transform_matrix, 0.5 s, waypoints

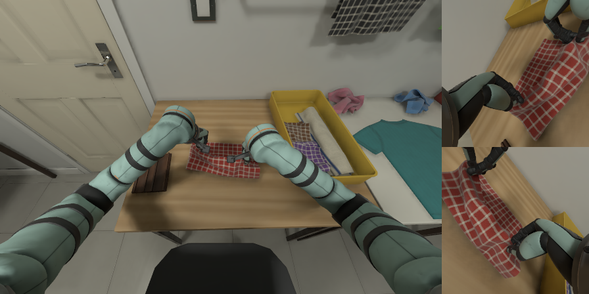R 434 -88 69, -17 -1 -99, 99 2 -17, 0, tips 14 35 103, 17 46 105, 3 45 104. L 475 68 86, -12 5 -99, -93 35 13, 0, tips 11 -45 100, 17 -36 101, 6 -49 106. Base. Head 0 46. Camera 143 0 550, 59 0 -81, 0 -100 0
right matrix: -0.020 0.986 -0.165 0.434 1.000 0.019 -0.009 -0.088 -0.006 -0.165 -0.986 0.069; gripper: 0.000; thumb: 0.014 0.035 0.103; index: 0.017 0.046 0.105; middle: 0.003 0.045 0.104
left matrix: -0.354 -0.927 -0.124 0.475 -0.935 0.350 0.053 0.068 -0.006 0.135 -0.991 0.086; gripper: 0.000; thumb: 0.011 -0.045 0.100; index: 0.017 -0.036 0.101; middle: 0.006 -0.049 0.106
base: 0.000 0.000 0.000
head: -0.001 0.799

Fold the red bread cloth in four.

right matrix: 0.012 0.980 -0.196 0.469 1.000 -0.013 -0.004 -0.089 -0.006 -0.196 -0.981 0.069; thumb: 0.018 0.064 0.086; index: 0.016 0.025 0.094; middle: 0.004 0.037 0.100
left matrix: -0.281 -0.945 -0.169 0.505 -0.960 0.276 0.056 0.072 -0.006 0.178 -0.984 0.075; thumb: 0.017 -0.065 0.087; index: 0.016 -0.025 0.094; middle: 0.004 -0.035 0.099
